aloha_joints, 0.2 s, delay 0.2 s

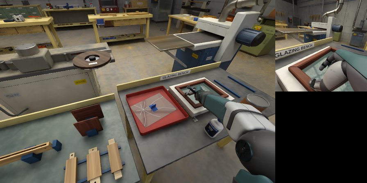R joints -43 40 83 1 46, 585 535 87, 2 61 -79, 98 13 13, 20, tips 24 25 123, 15 75 125, 6 44 75. Torso joints 485. Base. Head 59 43. Camera -19 241 623, 38 63 -68, 85 -52 0
[-0.749, 0.692, 1.448, 0.022, 0.796, 0.21, 0.024, 0.025, 0.123, 0.015, 0.075, 0.125, 0.006, 0.044, 0.075, 0.485, 0.000, 0.000, 0.000, 1.024, 0.750]

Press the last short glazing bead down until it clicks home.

[-0.745, 0.676, 1.438, 0.054, 0.789, 0.30, 0.009, 0.016, 0.124, 0.015, 0.075, 0.125, 0.006, 0.044, 0.075, 0.484, 0.000, 0.000, 0.000, 1.024, 0.750]
